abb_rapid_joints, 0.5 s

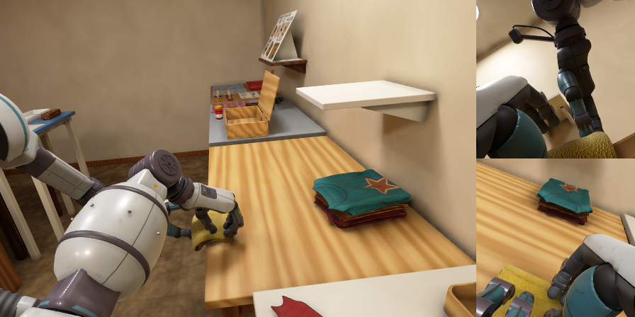R joints 103 36 -72 117 41 -81 81, 724 24 35, 0 24 -97, 100 -1 0, 15, tips 21 40 153, 30 76 155, 6 76 154. L joints 46 38 -51 125 -78 -55 95, 672 74 31, 96 -7 -25, -26 -1 -97, 68, tips 21 -14 153, 30 -102 155, 6 -102 154. Torso joints 289. Base. Camera 753 -588 493, 5 92 -40, 99 -9 -7
T_ROB_R: MoveAbsJ [102.5,35.9,-72.1,117.4,41.4,-81.0,81.5], vmax, fine, tool0;
T_ROB_R: g_MoveTo 15.3;
T_ROB_R: Set_thumb [21.4,40.2,153.2];
T_ROB_R: Set_index [29.6,75.8,154.6];
T_ROB_R: Set_middle [6.0,75.9,154.4];
T_ROB_L: MoveAbsJ [46.4,37.6,-50.6,125.3,-78.3,-55.4,95.1], vmax, fine, tool0;
T_ROB_L: g_MoveTo 67.7;
T_ROB_L: Set_thumb [21.4,-13.9,153.2];
T_ROB_L: Set_index [30.1,-101.9,154.5];
T_ROB_L: Set_middle [5.5,-102.0,154.5];
Set_torso [288.7];
Set_base [0.0,0.0,0.0];

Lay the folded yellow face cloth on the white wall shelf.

T_ROB_R: MoveAbsJ [102.5,35.9,-72.2,117.3,41.4,-80.9,81.4], vmax, fine, tool0;
T_ROB_R: g_MoveTo 16.5;
T_ROB_R: Set_thumb [21.4,40.2,153.8];
T_ROB_R: Set_index [29.6,75.3,154.3];
T_ROB_R: Set_middle [5.7,78.6,155.5];
T_ROB_L: MoveAbsJ [46.3,37.5,-50.5,125.2,-78.5,-55.4,95.3], vmax, fine, tool0;
T_ROB_L: g_MoveTo 62.9;
T_ROB_L: Set_thumb [21.4,-16.9,153.2];
T_ROB_L: Set_index [30.1,-98.6,154.5];
T_ROB_L: Set_middle [5.5,-98.9,154.5];
